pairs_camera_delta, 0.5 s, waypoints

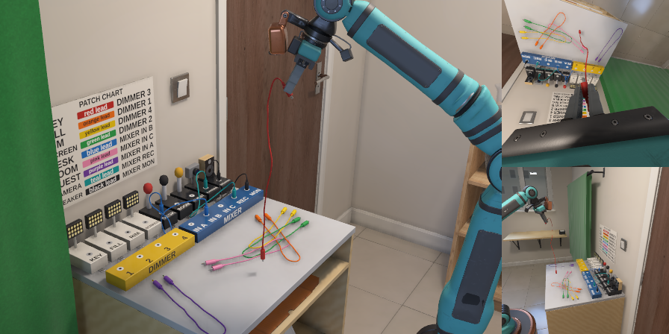R 93 -193 1426, -42 80 42, -12 41 -90, 12. Camera 949, 2 -91 -41

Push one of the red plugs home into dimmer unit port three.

position x=-147 y=+117 z=+81 rotation rx=+4.2 ry=+17.8 rz=+22.0 grip=-12
